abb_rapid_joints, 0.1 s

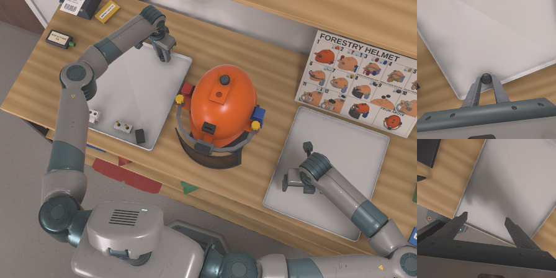R joints 73 72 -80 133 -99 89 46, 425 -360 98, 0 0 -100, 25 -97 0, 111. L joints 82 25 -96 50 91 -78 7, 784 276 29, 0 0 -100, 32 95 0, 31. Torso joints 700. Base. Camera 28 -255 1657, 28 15 -95, 32 -95 -6
T_ROB_R: MoveAbsJ [72.6,71.9,-80.2,132.8,-98.6,88.7,46.2], vmax, fine, tool0;
T_ROB_R: g_MoveTo 111.0;
T_ROB_L: MoveAbsJ [82.4,24.8,-96.1,50.1,90.5,-78.2,7.2], vmax, fine, tool0;
T_ROB_L: g_MoveTo 30.5;
Set_torso [699.5];
Set_base [0.0,0.0,0.0];

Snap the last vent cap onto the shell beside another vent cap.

T_ROB_R: MoveAbsJ [72.9,72.0,-80.0,133.0,-98.3,88.9,46.2], vmax, fine, tool0;
T_ROB_L: MoveAbsJ [86.2,26.7,-96.7,56.3,92.0,-81.0,10.2], vmax, fine, tool0;
T_ROB_L: g_MoveTo 24.7;
Set_torso [697.3];
Set_base [0.0,-0.2,0.0];
